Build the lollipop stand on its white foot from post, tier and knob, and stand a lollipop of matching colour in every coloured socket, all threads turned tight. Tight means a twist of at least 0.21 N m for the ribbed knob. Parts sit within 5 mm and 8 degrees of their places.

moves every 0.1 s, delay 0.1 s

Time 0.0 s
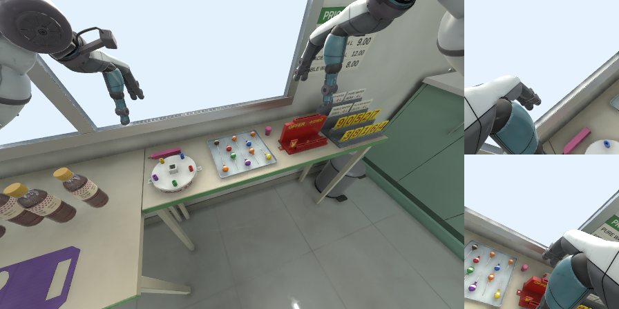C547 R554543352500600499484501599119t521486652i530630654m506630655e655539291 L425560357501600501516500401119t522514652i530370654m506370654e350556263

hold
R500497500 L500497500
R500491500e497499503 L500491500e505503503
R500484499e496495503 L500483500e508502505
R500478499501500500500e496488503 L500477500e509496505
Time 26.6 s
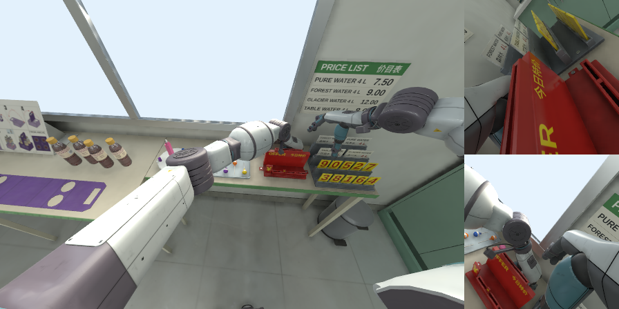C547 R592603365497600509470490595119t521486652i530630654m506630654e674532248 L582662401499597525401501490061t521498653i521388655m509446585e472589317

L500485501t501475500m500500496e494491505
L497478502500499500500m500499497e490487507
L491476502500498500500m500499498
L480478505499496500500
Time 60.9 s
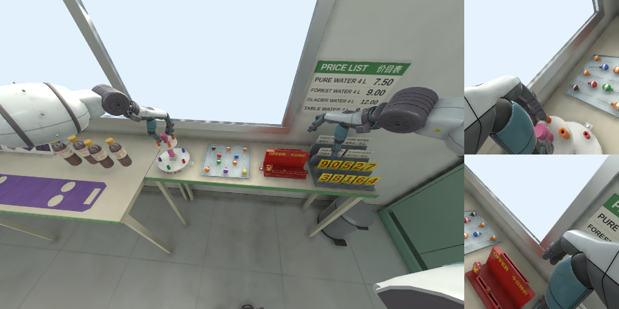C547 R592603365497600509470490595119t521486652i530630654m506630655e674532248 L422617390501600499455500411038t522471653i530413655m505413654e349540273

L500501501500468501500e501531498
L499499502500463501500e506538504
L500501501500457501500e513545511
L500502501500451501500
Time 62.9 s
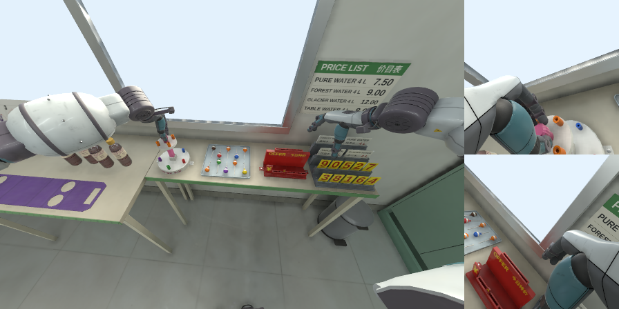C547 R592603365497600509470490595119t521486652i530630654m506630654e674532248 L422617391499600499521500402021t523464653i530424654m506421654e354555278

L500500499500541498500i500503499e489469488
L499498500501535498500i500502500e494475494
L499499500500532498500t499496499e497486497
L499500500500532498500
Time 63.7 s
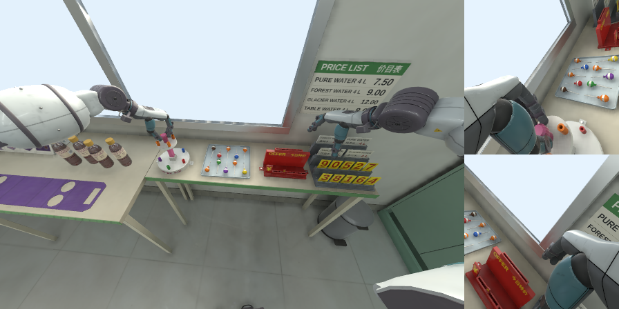C547 R592603365497600509470490595119t521486652i530630654m506630654e674532248 L421617390500600500428500431021t522464653i530424655m506421654e350546273

L500500500500538499500
L500499500499541500500t499495499i500503500m500503499
L500500500499547500500t499493498i499504499e531510538
L500500501499552500500
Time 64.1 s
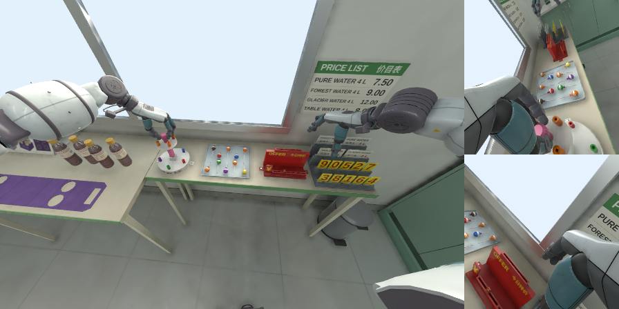C547 R592603365497600509470490595119t521486652i530630654m506630654e674532248 L421617390500600500402500479021t523464653i530424654m505421654e356552282

L500500501499555500500t499493499i500503499e545502548
L500500501499554500500t498494499m501503499
L500499501499548500500e544495539
L501499501499536500500t498495499i500502500
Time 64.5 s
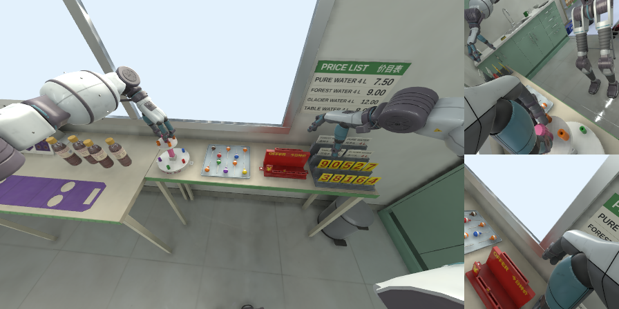C547 R592603365497600509470491595119t521486652i530630654m506630654e674532248 L420617390501600501414501552020t522464653i530425654m506421654e372553299

L501499500499519501500
Lt499496499i500501500m500503499
Lt499498500m500502500
hold
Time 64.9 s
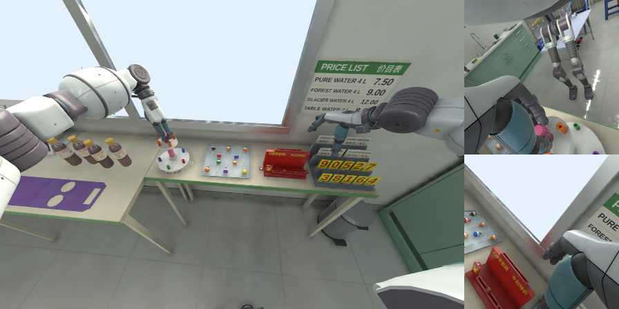C547 R592603365497600509470490595119t521486652i530630654m506630654e674532248 L420617390501600500429500571021t522464653i530425655m506421654e380552306

Lt499499500i499500500m500501500
Lt500499500i499500500
Lt500500499i500499500m500500499
Lm500499500
L500500500500495500500t500501500i501499500m500498500
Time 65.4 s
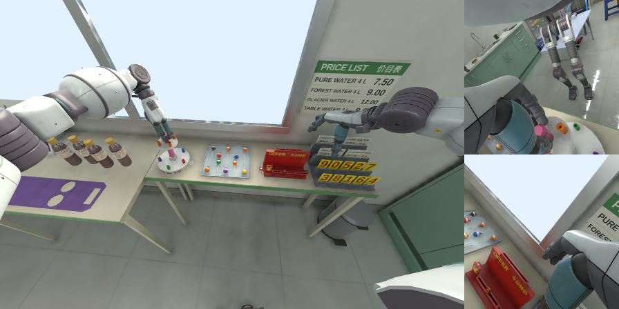C547 R592603365497600509470490595119t521486652i530630654m506630654e674532248 L420617390501600500429500571022t522465653i530424655m506421655e381552306

L500500500500482500500t500501500i500498500
L500500499500468500500t500504500i500496500m500496500e472502477
L500501499500455500500t500507500i500490500m500493500
L500499499501448500500e454500457
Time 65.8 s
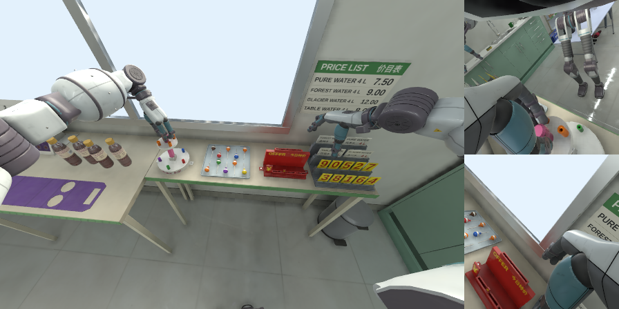C547 R592603365497600509470490595119t521486652i530630654m506630655e674532248 L420617390500600500415500552027t522467653i530421655m506418655e375553301

L500500499501446499500t500502500
L501498499501448499500e459492455
L502499500501453498500e467484462
L502499500502458498500
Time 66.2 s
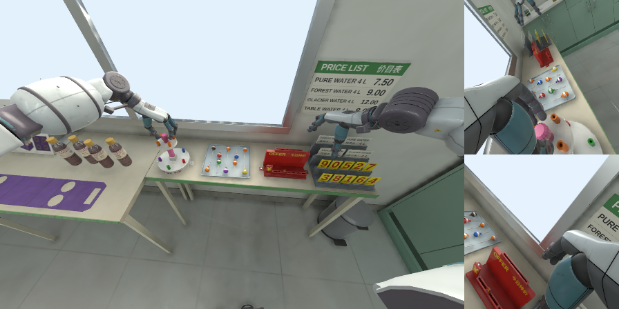C547 R592603365497600509470490595119t521486652i530630654m506630654e674532248 L421617390499600499402499481039t522472653i530413655m506412655e359552285

L501499500501462499500
L501500500501465499500e487483482
L501499501501468499500
L500500501501470500500
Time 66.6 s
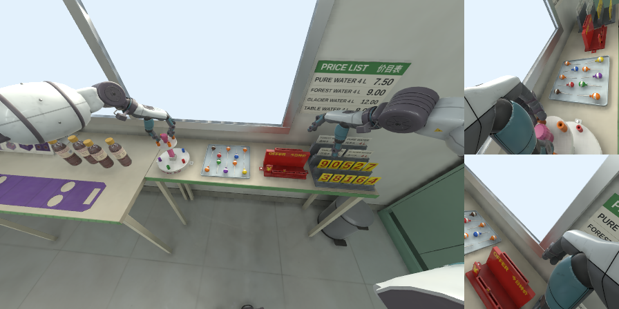C547 R592603365497600509470490595119t521486652i530630654m506630655e674532248 L421617390501600499427500432038t522471653i530413655m506412655e351544275

L501501500501470500500e495495493
L501500501501469500500e496510493
L500500500501468501500e499524496
L500500501500465501500e503533500
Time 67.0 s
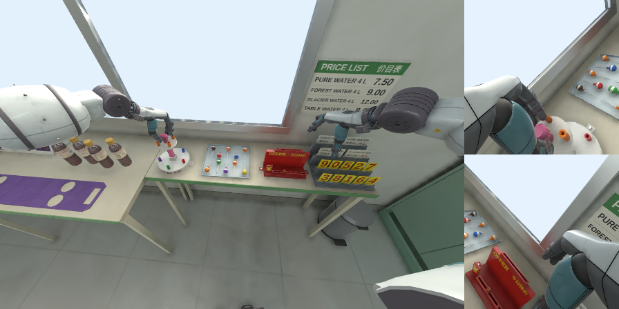C547 R592603365497600509470490595119t521486652i530630654m506630654e674532248 L422617390502600499463500407038t522471653i530413655m506412655e349543272

L500501501500460501500e509542507
L500501502500455501500e516543515
L499501502500449502500
L500499502500445502500t500498500i500502500m500502500
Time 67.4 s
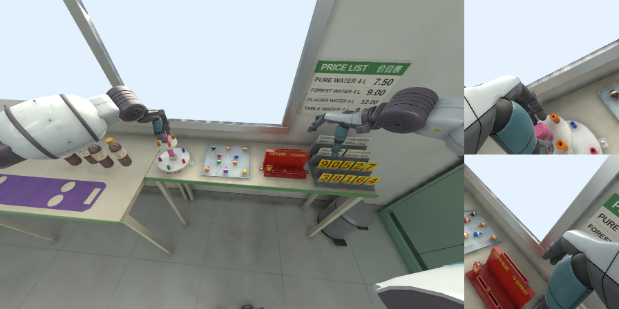C547 R592603365497600509470491595119t521486652i530630654m506630655e674532248 L422617390502600499517499402038t522471653i530413655m506412655e352558274

L500499502500443502500t500495500i500505500m500506500
L500500501499443502500i500505500e540512543
L500501500499450502500t499496500i500505500m500506499e539507539
L500500500499459503500t499496500i500505500m500505499e532495533
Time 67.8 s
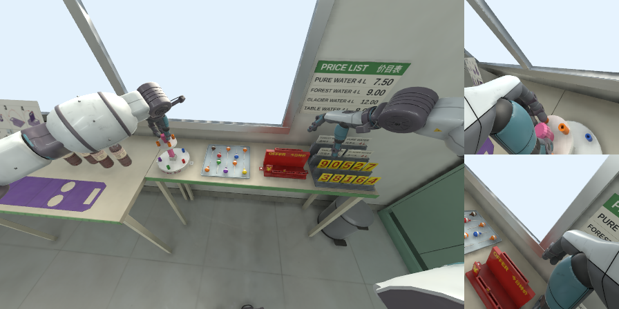C547 R592603365497600509470491595119t521486652i530630654m506630654e674532248 L421617391503600501583498444030t522468653i530417655m506417655e365565289

L500500500499475502500m500503500e520488522
L500500500499491502500t500499500m500501500e507485511
L500499499499511501500t501493498i499505498m500502499e492481497
L500500499499528501500t502487496i499508497m500504498
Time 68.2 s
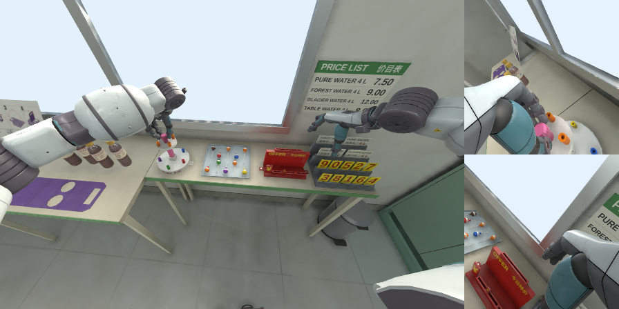C547 R592603365497600509470490595119t521486652i530630654m506630654e674532248 L421617391501600501598499479024t521465653i530421655m506420655e372562297

L500499499500543500500t501489497i500506498
L501500498500552499500i500507498m501504499
L500499498500557499500t500490498i500508498
L500499498501558499500
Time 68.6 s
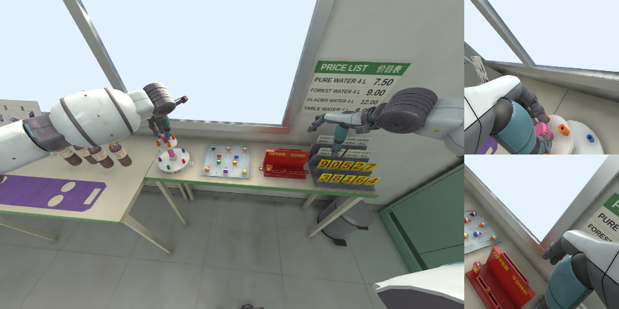C547 R592603365497600509470490595119t521486652i530630654m506630654e674532248 L421618391500600499573499432021t522463652i530422654m506421654e362557288

L500499499501554498500m500504499e471492462
L500499499501551498500t500491498i499506499e478484472
L500499499501545498500t500492498m500503499e485472483
L500499499501538498500i500505499e491467491
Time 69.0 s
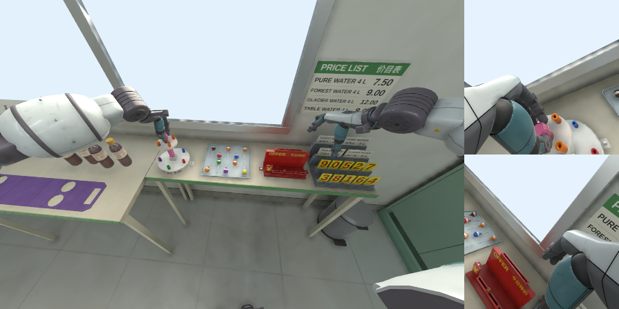C547 R592603365497600509470490595119t521486652i530630654m506630654e674532248 L422617391500600499505499400021t522464653i530422654m506422654e351553274

L499499500500533498500t500494498m500502499e496468497
L499499500500531498500t499495499i500504499e499480500
L499499500500530499500i500503499
L499499500500530499500
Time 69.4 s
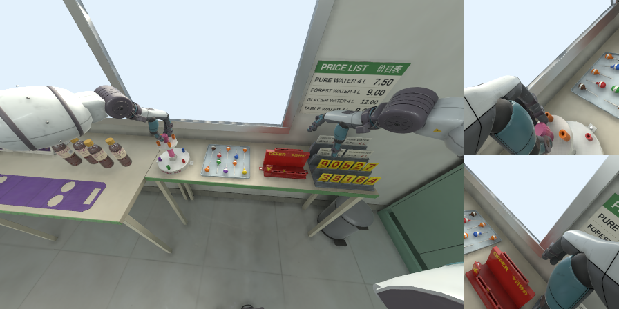C547 R592603365497600509470490595119t521486652i530630654m506630654e674532248 L422617390500600500456500410022t522464653i530422655m506422654e349542272

L499499500500531499500
L499499500500533499500t499495499
L500499500500536499500e513514518
L501499500500538499500
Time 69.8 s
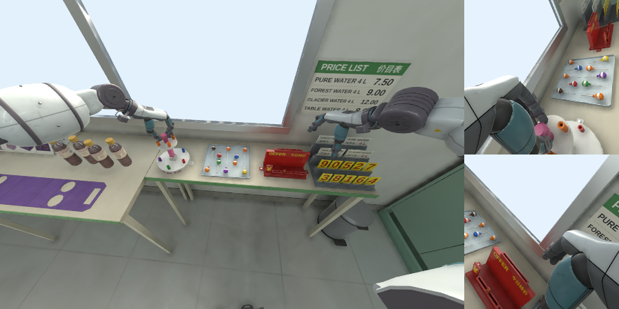C547 R592603365497600509470490595119t521486652i530630654m506630654e674532248 L421617390500600500422501437022t522464653i530422655m506421654e351546275

L500499500499542500500
L500500500499548500500e532510538
L500500500499553500500
L500500501500555500500e546501547
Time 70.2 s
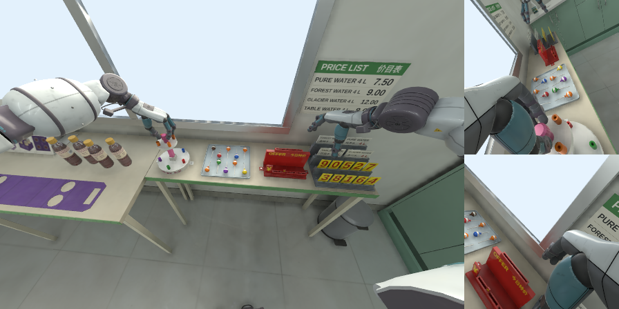C547 R592602365497600509470490595119t521486652i530630654m506630654e674532248 L421617390501600501400501492022t522464653i530422655m506421654e360551286

L500500501499553501500
L500499501499546501500
L501500500499532501500e530496525
L500499500499515501500
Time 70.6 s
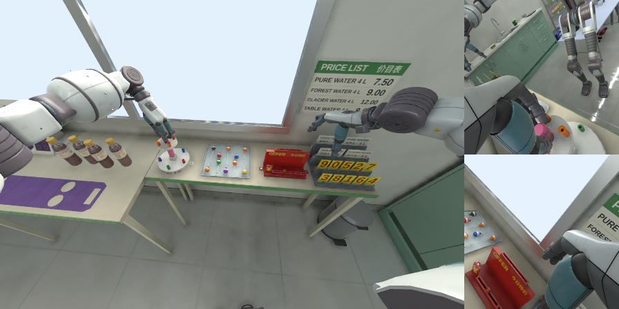C547 R592603365497600509470491595119t521486652i530630654m506630654e674532248 L420617390502600501420501561022t522464653i530422654m506422654e377552303

hold
hold
hold
L502500501t499497499i500502499m500501499
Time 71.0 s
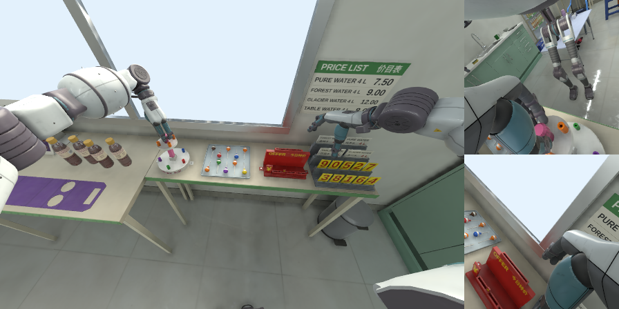C547 R592603365497600509470490595119t521486652i530630654m506630654e674532248 L420617390501600500429501571022t522464653i530422654m506421654e381551306

Lt500499500i500501500m500501500
L502499501t500501500i500499500m500499500
L500499500500497500500
L500500500500485500500t500501500i500499500m500499500
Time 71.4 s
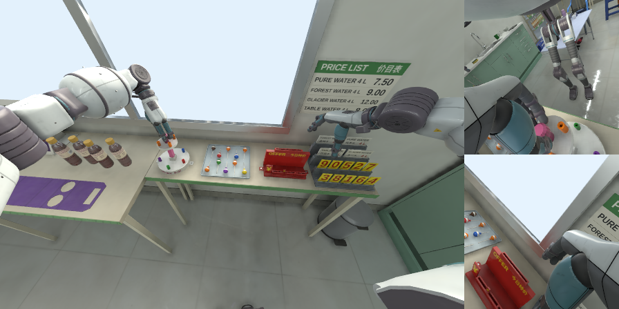C547 R592603365497600509470490595119t521486652i530630654m506630654e674532248 L421617390501600500429501570023t522465653i530422655m505421654e381551306

L500500500500472500500t500501500i500498500m500499500
L499500500500458500500t500504500i500496500m500496500e463502469
L499500499500448500500t500506500i500492500m500493500
L499500499501444500500t500504500e452497453
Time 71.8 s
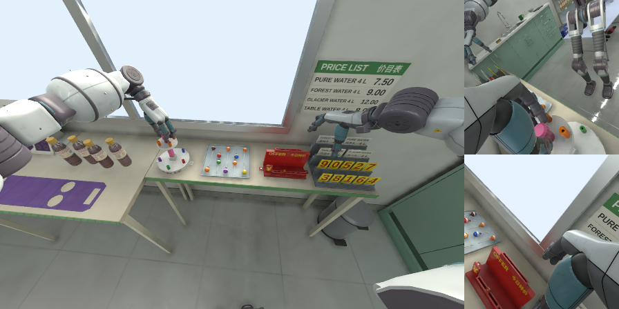C547 R592603365497600509470490595119t521486652i530630654m506630655e674532248 L421617390500600500409500541028t522467653i530419655m505419654e373552299

L500499499501445499500t500502500e457492453
L501498500501451498500e465484460
L501499500502458498500
L501501499501462499500e480483474
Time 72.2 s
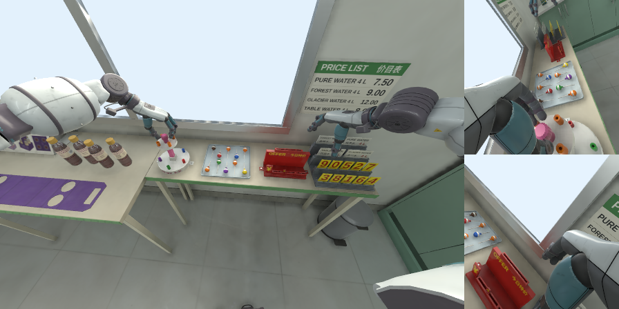C547 R592602365497600509470490595119t521486652i530630654m506630654e674532248 L421617391500600499406499467038t521471653i530413655m505413654e357548283

L500499500501465499500
L500499500501468499500
L500502499501470500500i499500500e493483490
L501500500501471500500
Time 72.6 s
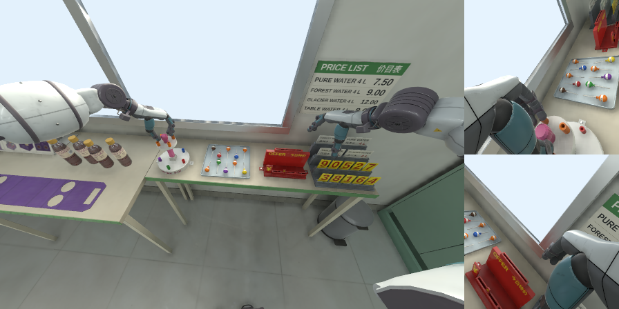C547 R592603365497600509470490595119t521486652i530630654m506630654e674532248 L421617390501600499434500425038t521471653i530413655m505413654e350541275

L500499500501471500500e496503494
L500500500501471501500e497521494
L499502500500469501500e500530498
L500500501500464501500e505537503
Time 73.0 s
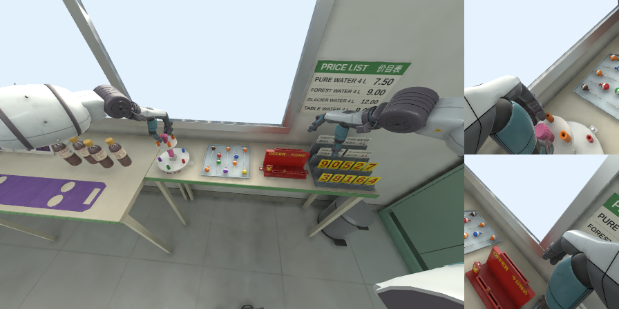C547 R592603365497600509470490595119t521486652i530630654m506630655e674532248 L421617390501600499470500405038t521472653i529412655m505413654e349542272

L500502500500457501500e511545509
L500501501501451501500
L500500501500446501500
L500500501500444502500t500496500i500503500m500503500
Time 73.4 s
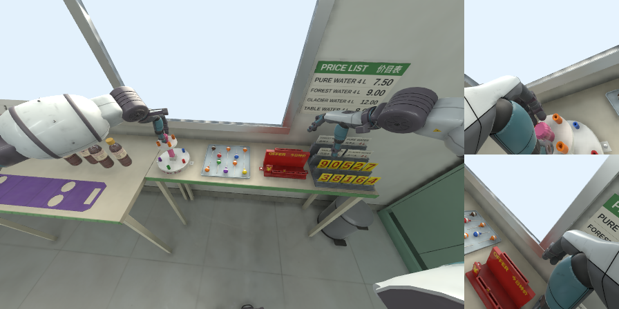C547 R592603365497600509470490595119t521486652i530630654m506630654e674532248 L421617391503600500528499404038t521472653i529413655m505413654e353557276

L500501500499443502500t500495500i500505500m500505500e538512543
L501501500499447502500t500495500i500505500
L501500500498455502500t500496500i500505500m500505500e536507535
L501501499498469502500t500496500i500505500m500505500e526500525
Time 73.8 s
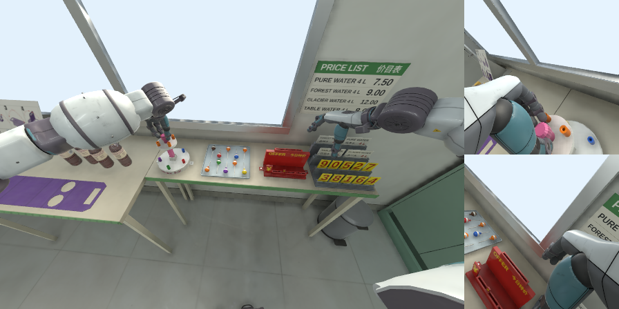C547 R592603365497600509470491595119t521486652i530630654m506630654e674532248 L421617391503600502588498452029t522467653i529417655m505417654e366562291

L500500499498485502500t500496500i500505500m500505500
Lt500501500i501500500m500505500
Lt500496499i500503499m500501500
Lt501485496i500510497m501503498
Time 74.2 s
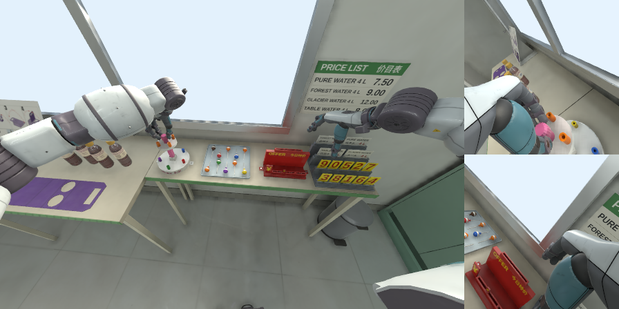C547 R592603365497600509470490595119t521486652i530630654m506630654e674532248 L421617391501600501598499479023t521465654i530421655m505422655e372562297

Lt502479494i500513496m501505497
L500500500500505500500
L500500500500515500500m500506498
L499500500500526500500t502481495i499513496
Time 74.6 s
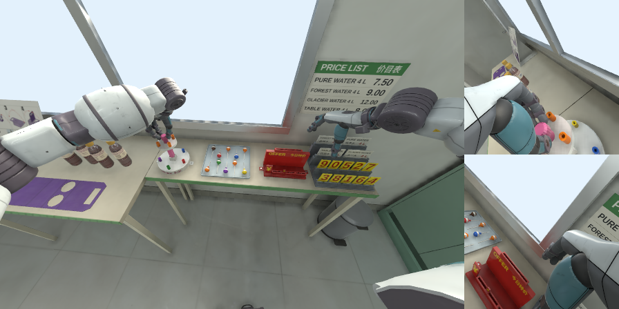C547 R592603365497600509470490595119t521486652i530630654m506630655e674532248 L421617391501600500597499476020t522463653i531422654m506422654e372562297

L499500499500534499500t502479494i499514496m500507498e473490476
L500500499501539499500t502477493i499516495m500507497
L500500499501540499500t502475491i499518494m501508496
L500500500501540499500e473492469
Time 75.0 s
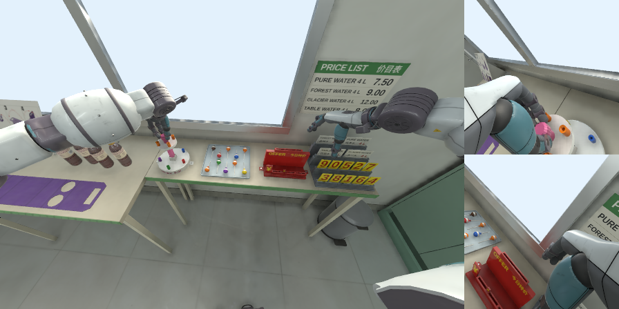C547 R592603365497600509470490595119t521486652i530630654m506630654e674532248 L421617391500600500577499437020t522462653i530422655m505423654e363559289

L500500500500541499500m501508497
L500500499500541499500t501475492
L499500499500540498500
L499500500501540498500e484493478
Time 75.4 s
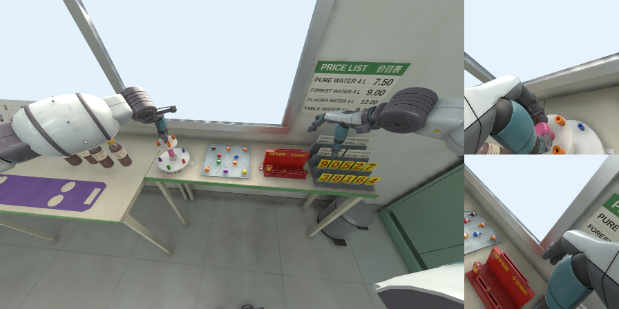C547 R592603365497600509470490595119t521486652i530630654m506630654e674532248 L421617391500600499530499405019t523462653i530422655m506423654e354556277

L499500500501539498500
L500500500500538499500
L499500500500535499500
L500500501500534498500
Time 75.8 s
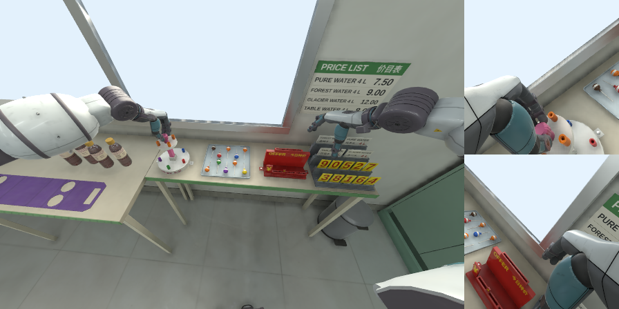C547 R592603365497600509470490595119t521486652i530630654m506630654e674532248 L421617390500600500476500403019t522462653i530422655m506423654e349553271

L500500500500534498500
L500500500500533499500
L500500500500530499500e508505512
L500500501500525499500
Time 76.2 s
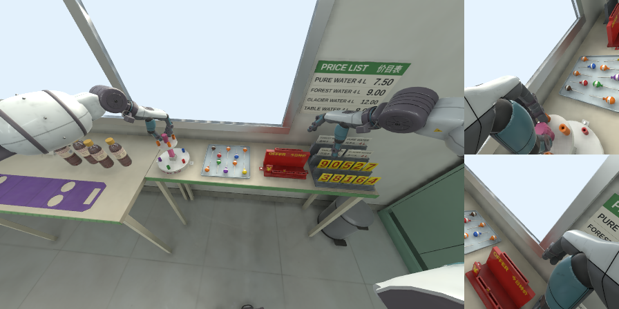C547 R592603365497600509470490595119t521486652i530630654m506630654e674532248 L421617390500600500434500425019t523462653i530422655m506423654e350555272

L501499501500514499500
hold
hold
L500500500499510500500
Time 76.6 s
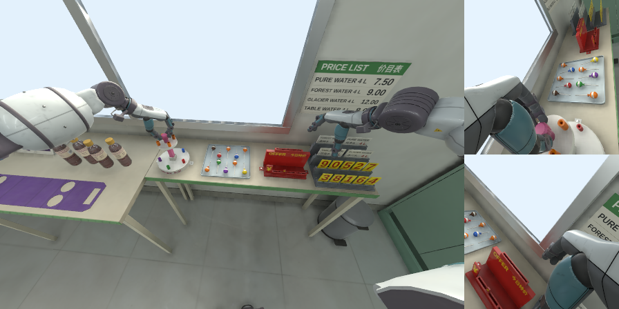C547 R592603365497600509470490595119t521486652i530630654m506630654e674532248 L421617390501600501419501441019t524462653i530422655m506423654e352556274

L500500500500520500500
L501500500500525500500t499475492
L501499500500523500500
L501499500499515500500
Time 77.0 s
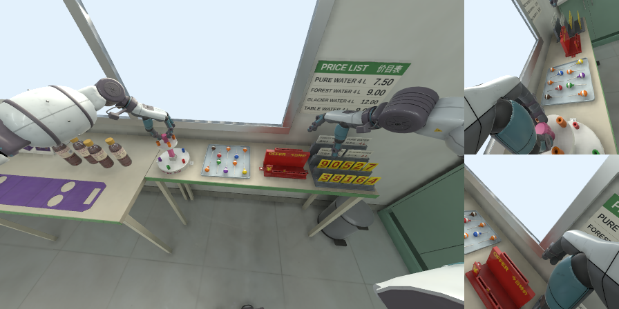C547 R592603365497600509470490595119t521486652i530630654m506630654e674532248 L421617390501600501408501460019t524462653i530422655m506424654e355558279

Lt497475491m500506497
L501499499500502500500
hold
Lt495475491
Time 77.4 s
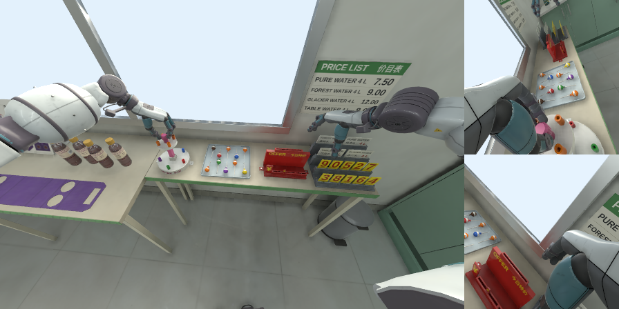C547 R592603365497600509470490595119t521486652i530630654m506630654e674532248 L421617390501600500404501472019t525462653i530421655m505424654e357559281

L501499500500502500500
L501499500500511500500e507498509
L501500500500520500500
L501499500500524500500
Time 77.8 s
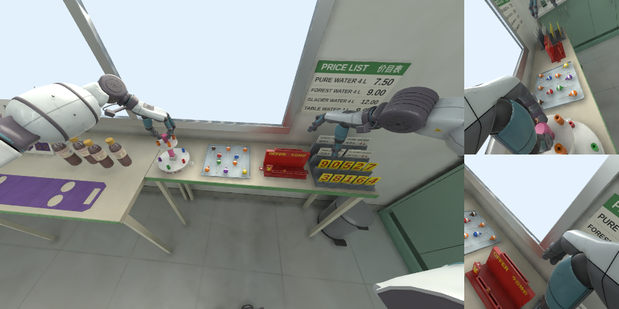C547 R592603365497600509470490595119t521486652i530630654m506630654e674532248 L421617390501600500403501478018t525462653i530421655m505424654e358559283

L501499500499523500500
L501499500499516500500t494476492
hold
Lt492476491m501505498
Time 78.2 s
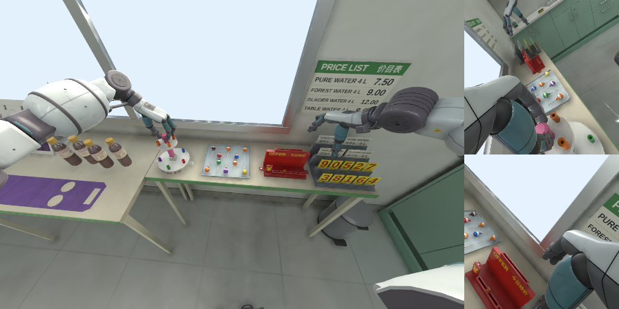C547 R592603365497600509470491595119t521486652i530630654m506630655e674532248 L421617390501600500400501506018t526462653i530421655m505425653e364560289

hold
L501499500500503500500
L501499500500511500500
L501500500500520500500t491476491e516496517
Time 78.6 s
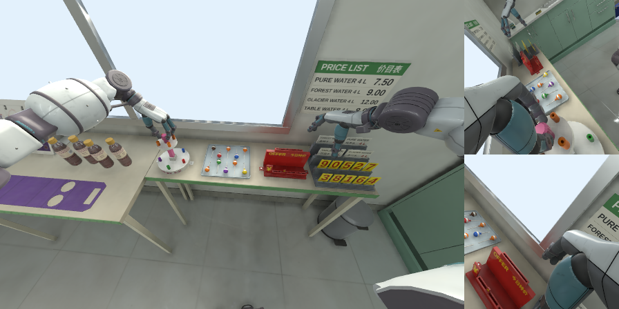C547 R592603365497600509470490595119t521486652i530630654m506630654e674532248 L421617390501600500400501507018t526462653i530421655m505425653e365560290

L501500500500525500500
L501499500500524500500
L501499500499516500500t489476491
hold
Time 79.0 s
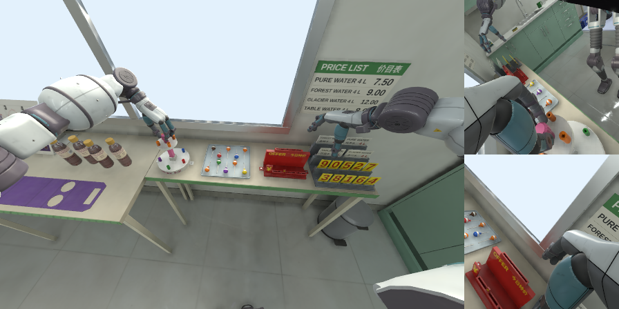C547 R592603365497600509470490595119t521486652i530630654m506630654e674532248 L420617390501600501406501535017t527461653i530422655m505425653e371559297

Lt487477491
hold
L502499500500503500500t486477491
L502499500500508500500
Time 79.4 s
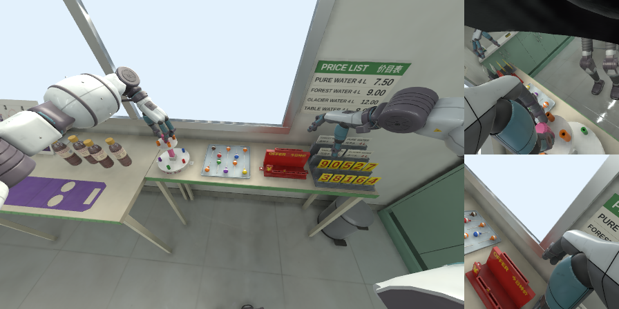C547 R592603365497600509470490595119t521486652i530630654m506630654e674532248 L420617390501600500408501540017t527461653i530422655m505425653e373559298

L502499500500513500500
L502499500500515501500
L501499499500515501500
L502499499500510500500
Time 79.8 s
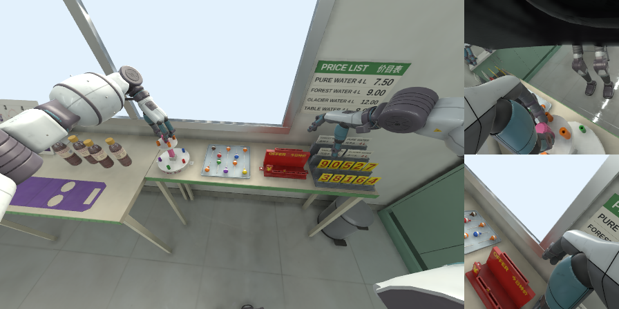C547 R592603365497600509470490595119t521486652i530630654m506630654e674532248 L420617390501600500414501551017t527461653i530422655m505425653e376559301

L502499500500505500500
L501499500
Li500514495m502510496
Lt495484495i500510496m501508497
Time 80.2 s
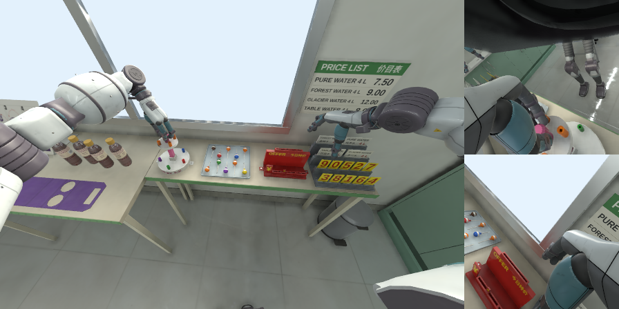C547 R592603365497600509470490595119t521486652i530630654m506630654e674532248 L421617390501600500418501557017t524461652i530425654m505422654e378559303

Lt497494498i500503499m500503499
Lt500501500i499499500m499500500
Li499499500m500499500
L500500500t499500500i500499500
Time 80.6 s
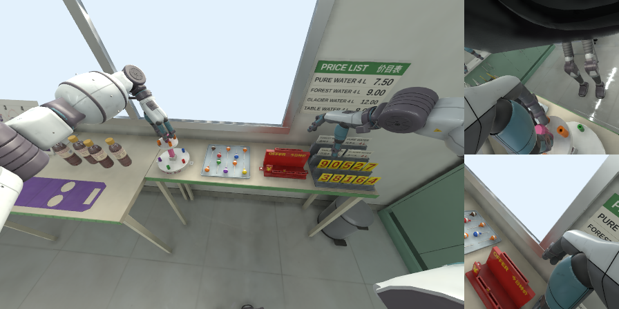C547 R592603365497600509470490595119t521486652i530630654m506630654e674532248 L421617390501600500418501558019t525463653i530424654m504421655e378559303

Lt499500500i500499500m501499500
Lt499502500i500496500m500497500
Lt498507500i500492501m500493500
Lt497510500i500491501m501492500
Lt498507500m501495499
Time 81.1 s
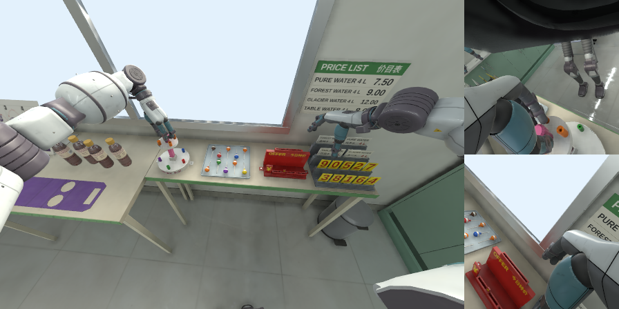C547 R592603365497600509470490595119t521486652i530630654m506630655e674532248 L421617390501600500419500558027t524466653i530420654m505417655e378559303

Lt499502500i500497500m501499500
Li500498500
L500499500i500499500
L500493500t499500500e499493501
